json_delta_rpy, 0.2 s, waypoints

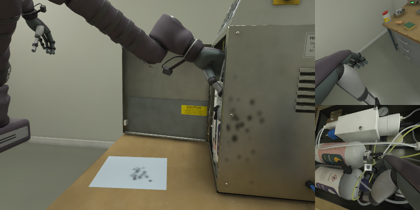R 89 -888 230, -50 -50 -71, 71 -71 1, 14, tips 16 20 140, 16 63 141, 7 35 79, -9 32 69, -22 32 62. L 482 -80 370, 0 0 -100, -100 0 0, 114, tips 15 24 137, 21 -109 141, 4 -109 141, -13 -110 136, -28 -111 118. Camera -512 -779 309, 97 15 -17, 16 -99 2

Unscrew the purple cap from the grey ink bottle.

{"right": {"position": {"x": -0.3, "y": -5.1, "z": -4.3}, "rotation": {"roll": 0.1, "pitch": 0.2, "yaw": -0.3}, "grip": 0.00, "thumb": {"thumb_x": 5.0, "thumb_y": 50.0, "thumb_z": -22.0}, "index": {"index_x": 7.0, "index_y": -48.0, "index_z": -30.0}, "middle": {"middle_x": 0.0, "middle_y": 0.0, "middle_z": -7.1}, "ring": {"ring_x": 0.0, "ring_y": 1.0, "ring_z": -5.9}, "little": {"little_x": 0.0, "little_y": 1.0, "little_z": -4.6}}, "left": {"position": {"x": 0.1, "y": 0.2, "z": -0.3}, "rotation": {"roll": -0.1, "pitch": 0.0, "yaw": 0.0}}}
